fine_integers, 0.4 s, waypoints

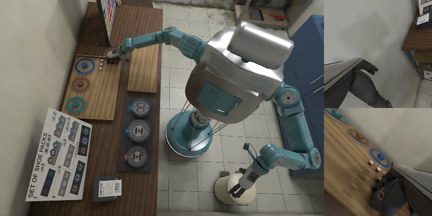R 94 -756 8, 6 -10 -99, 51 -85 12, 0, tips 18 36 105, 19 56 108, 6 43 71. L 445 251 270, 0 0 -100, -100 0 0, 96, tips 15 12 123, 21 -106 124, 4 -106 125. Base. Camera 724 -82 1176, -40 -14 -90, -52 85 9
9392,-75582,759,29208,8015,500,0,1758,3609,10530,1859,5587,10778,638,4350,7104,44530,25137,26990,22220,-22208,2,9600,1522,1199,12310,2117,-10567,12424,411,-10620,12530,0,0,0

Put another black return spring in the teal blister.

9304,-75472,1059,29231,8018,474,8,1839,3998,10363,1946,5004,10467,645,4357,6520,44533,25118,26993,22219,-22209,0,9600,1522,1199,12310,2117,-10567,12424,411,-10620,12530,-1,-4,-1
